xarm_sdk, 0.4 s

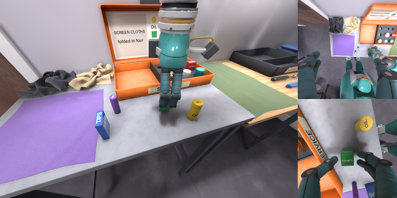R 380 -120 53, 1 0 -100, -96 29 -1, 46, tips 0 -32 146, 12 31 147, -12 31 147. L 484 147 469, 0 0 -100, 0 -100 0, 126, tips 0 75 145, 12 -74 147, -12 -74 147. Base. Head -15 42. Camera 189 -22 227, 72 -19 -67, -26 -97 0
right.set_servo_cartesian([380.0, -119.5, 53.2, -179.6, 0.2, -106.9])
right.set_gripper_position(307)
right.move_thumb(0.0, -31.8, 145.7)
right.move_index(11.5, 31.1, 147.0)
right.move_middle(-11.5, 30.8, 146.5)
left.set_servo_cartesian([483.6, 147.5, 469.3, 179.8, 0.1, -0.1])
left.set_gripper_position(850)
left.move_thumb(0.0, 75.1, 145.4)
left.move_index(11.5, -74.0, 146.5)
left.move_middle(-11.5, -74.1, 146.5)
base.move(0.0, 0.0, 0.0)
head.move(-15.0, 42.0)

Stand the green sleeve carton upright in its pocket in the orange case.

right.set_servo_cartesian([379.9, -119.5, 53.1, -179.5, 0.3, -106.8])
right.set_gripper_position(238)
right.move_thumb(0.0, -26.8, 145.7)
right.move_index(11.5, 25.1, 147.0)
right.move_middle(-11.5, 25.8, 146.5)
left.set_servo_cartesian([483.4, 147.5, 469.4, 179.8, 0.1, -0.1])
